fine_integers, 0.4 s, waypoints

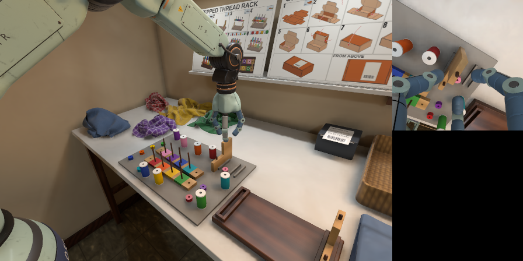R 586 -87 907, 0 -1 -100, 0 -100 1, 43, tips 0 -30 146, 26 15 147, -25 15 147. Base. Camera 108 -431 1228, 62 64 -46, 69 -72 -8
58607,-8692,90674,31337,34,-2,4340,0,-2997,14640,2570,1492,14661,-2546,1474,14665,0,0,0

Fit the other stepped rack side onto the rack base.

58579,-8749,87828,31418,34,47,2939,0,-2147,14641,1843,1120,14668,-1816,1101,14670,1,-1,0
